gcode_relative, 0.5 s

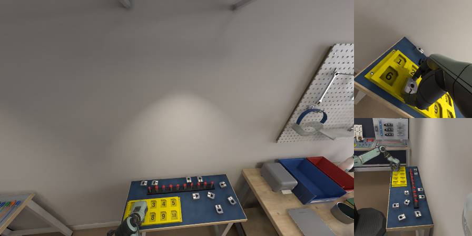R 440 191 19, 0 -9 -100, 100 -2 0, 23, tips 20 28 148, 20 86 150, 8 54 76, -14 51 67. Base. Head -5 31. Camera 120 -7 921, 85 -7 -52, -8 -100 0

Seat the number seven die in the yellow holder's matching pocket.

G91 G1 X0.7 Y0.4 Z1.2 A0.0 B0.0 C0.0 S26.0
M100 (thumb) -1.8 -29.6 7.9
M100 (index) -4.5 30.4 7.9
